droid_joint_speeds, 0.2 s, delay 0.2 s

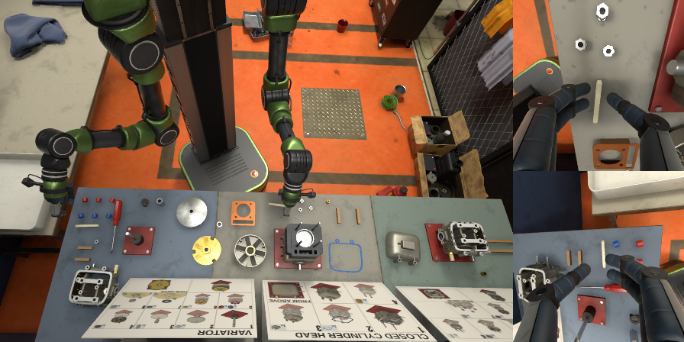R joints 78 -2 135 30 -85 135, 228 -620 165, 9 -33 -94, -88 42 -23, 20, tips 0 -19 146, 12 17 147, -12 18 147. L joints -19 6 107 11 -74 164, 523 43 35, 0 0 -100, 81 -58 0, 22, tips 0 20 146, 12 -19 147, -12 -19 146. Torso joints 587. Base. Camera 740 -253 1080, -34 23 -91, 48 88 4

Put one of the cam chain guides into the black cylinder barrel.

[0.00, 0.00, 0.00, 0.00, 0.00, 0.00, 0.84, 0.000, 0.000, 0.000, 0.000, 0.000, 0.000, 0.000, 0.000, 0.000, 0.00, -0.02, -0.06, 0.00, 0.07, -0.01, 0.83, 0.000, 0.000, 0.000, 0.000, 0.000, 0.000, 0.000, 0.000, 0.000, 0.000, 0.000, 0.000, 0.00]
